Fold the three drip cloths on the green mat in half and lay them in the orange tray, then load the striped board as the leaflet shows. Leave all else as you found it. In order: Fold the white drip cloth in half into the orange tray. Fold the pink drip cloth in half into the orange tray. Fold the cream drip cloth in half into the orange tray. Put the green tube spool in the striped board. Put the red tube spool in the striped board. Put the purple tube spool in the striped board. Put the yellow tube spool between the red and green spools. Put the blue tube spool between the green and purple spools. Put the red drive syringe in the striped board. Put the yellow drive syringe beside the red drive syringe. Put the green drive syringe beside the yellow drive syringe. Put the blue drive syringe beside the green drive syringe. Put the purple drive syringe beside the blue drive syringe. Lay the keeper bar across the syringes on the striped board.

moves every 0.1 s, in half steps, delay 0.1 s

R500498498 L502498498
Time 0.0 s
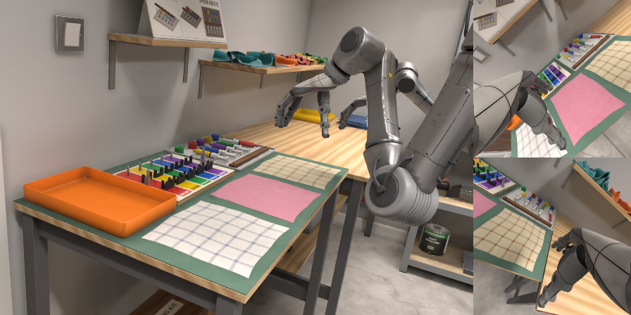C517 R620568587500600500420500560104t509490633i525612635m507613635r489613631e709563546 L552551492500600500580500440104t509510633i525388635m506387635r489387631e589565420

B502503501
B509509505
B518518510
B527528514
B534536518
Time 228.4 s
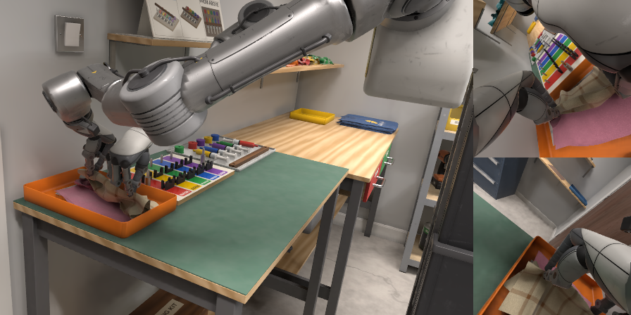C517 R451593455491599504454500411000t515531634i520543631m507549568r489547560e520493522 L424591481480597510454500411000t517459635i518445635m507452568r489454560e481527394

R500502496t503529490 L500502496t504470487
Rt503529489 Lt504470487
Rt503529489 Lt504470487
Rt503529489 Lt504470487
Rt503529490 Lt504470487
R502498498t503529490 L502498498t504470487
R502500496t503529490 L502500496t504470487
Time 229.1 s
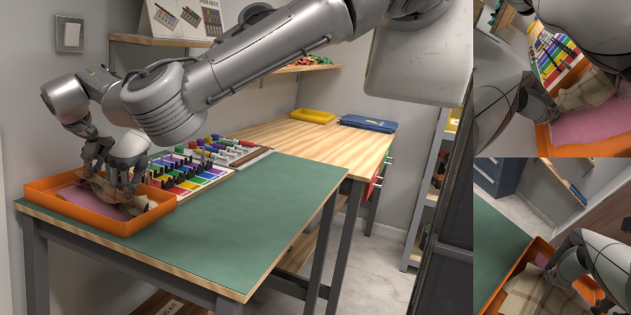C517 R450594454491599504454500411000t515531634i520543631m507549568r489547560e520494521 L423591480480597510454500411000t517459635i518445635m507452568r489454560e481527393

R501502494498500502500t503529489 L501502494t504470487
R499504492496500504500t503529489 L499504492t504470487
R499506490494500503500t503529489 L497506490t504470487
R497506488494498503500t503529489 L496508485t504470487
R496506485494498503500t503529489 L496510485t504470487
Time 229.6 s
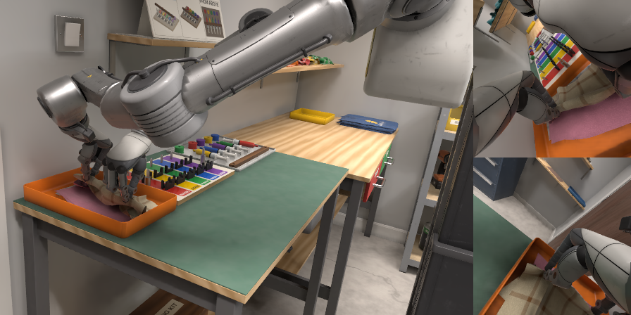C517 R449595452489599501454496411000t515531634i520543631m507549568r489547560e521498520 L422593478480597510454500411000t517459635i518445635m507452568r489454560e481527393

R498508486492500503500t503529489 L496510485t504470487
R497508488493500505500t503529489 L497508488t504470487
R497506490493500505500t503529489 L497506488t504470487
R499504492t503529489 L497506490t504470487
R501502492496500502500t503529489 L499506492t504470487
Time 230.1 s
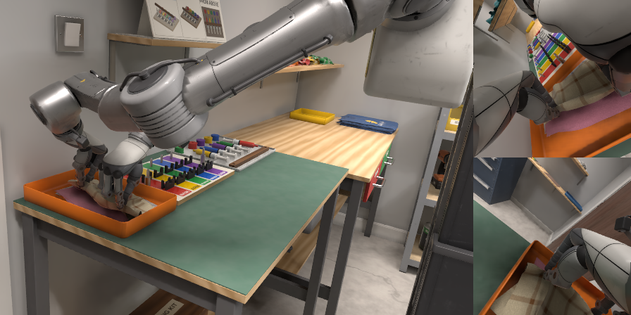C517 R447598448486599496455490411000t515531634i520543631m507549568r489547560e523506518 L420596474480597510454500411000t517459635i518445635m507452568r489454560e481527392

R501500494496500502500t503529489 L501502494t504470487
Rt503529489 Lt504470487
Rt503529489 Lt504470487
Rt503529489 Lt504470487
Rt503529489 Lt504470487
Rt503529489 Lt504470487
Rt503529489 Lt504470487
R504496500t503529489 Lt504470487
Rt503529489 Lt504470487
Rt503529489 Lt504470487
Rt503529489 Lt504470487
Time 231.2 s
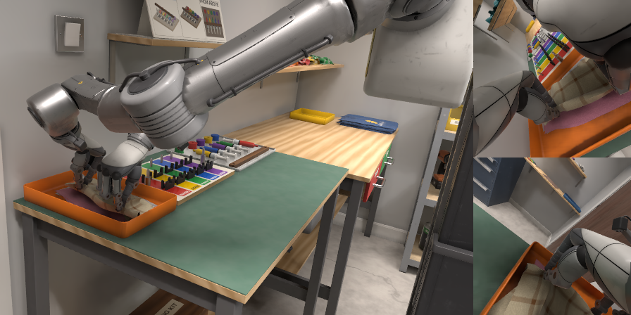C517 R447598447485599494455488411000t515531634i520543631m507549568r489547560e524508518 L420597473480597510454500411000t517459635i518445635m507452568r489454560e481528392

Rt503529489 Lt504470487
Rt503529490 Lt504470487
R504498500t503525493i502489494m500499502r500499502 L502500500t502476490i504523489m500500502r500500502
R506500503t502518497i499503501m500498507r500499505 Lt501487496i501510496m500501506r500501506
Rt501508500i497518504m500500509r500497510 L504500500t500500499i499495500m500501511r500504508
R506500505t502511500i498515504m500501508 Lt500498500i499497500r500503508
Rt501506499i498516502m500500506 L504500498t500502500i499493500m500500506r500501506
R506498505t500501500i499507501r500500502 Lt500501500i500496500
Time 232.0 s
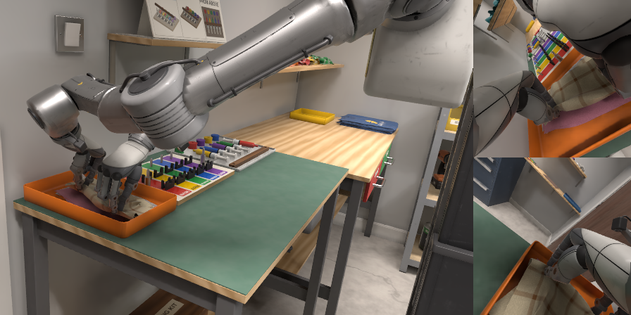C517 R447599448486599494455488411000t517540634i518559635m507548577r489544570e525509518 L420597473480597510454500411000t517459634i518441636m507453579r489457569e481528393

Rt499495500i499506500r500500501 Lt499505500i499495500
R506498505502502502500t500497500i499500500 Lt500501500i500499500
Rt499495500i499503500 L502496500t499504500i499497500
R504496504t500498500i500501500 L502496498500498500500t500501500i500499500
R504494504t499495500i499504500 L502494498t499504500i499495500
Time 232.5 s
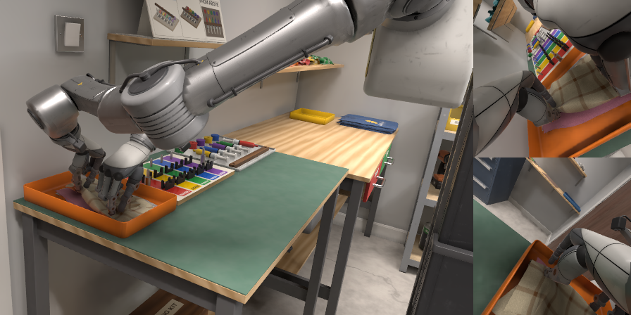C517 R447599448485599495454488412004t516536634i517565636m507547580r489544571e525508519 L420597473480597510454500411002t516463634i517436635m507453580r489457572e481528393

R506490503t500499500i500501500 L502492498t500501500i500499500
R506488503t499496500i499504500 L502488500t499504500i499496500
R506486505t500499500i500501500 L502486498t500501500i500499500
R506484505t500496500i500504500 L504482498t499504500i499495500
R508480505t500499500i500501500 L504480500t500501500i500499500
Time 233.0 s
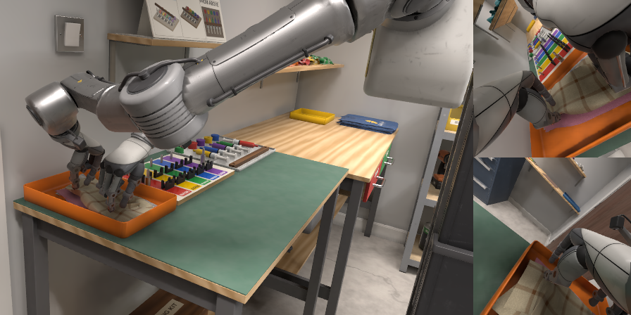C517 R448597449485599495454488412009t516533634i516568635m507547580r489544571e524506521 L420595472480597510455500411007t516466634i517433635m507453580r489457572e481527391

R507474507t500496500i500504500 L504476502t500504500i500496500
R509468509t500499500i500501500 L506470503t500501500i500499500
R513464511t499496500i499504500 L508466505t499504500i499495500
R515460514t500499500i500501500 L508464505t500501500i500499500
R516460516t500496500i500504500 L507464507t500504500i500496500
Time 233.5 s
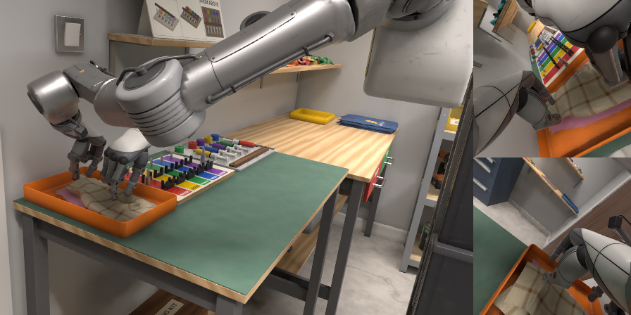C517 R449590451484599495454488412015t515529634i516572635m507547580r489544571e522499526 L420589473480597510455500411014t515470634i516429635m507453580r489457572e480526389

R518460518t500499500i500501500 L509464507t500501500i500499500
R524462521t500496500i500504500 L513462509t499504500i499496500
R527462525t500499500i500501500 L515462512t500501500i500499500
R533460528t500496500i500504500 L516462516t500504500i500496500
R539460530t500499500i500501500 L518460518t500501500i500499500
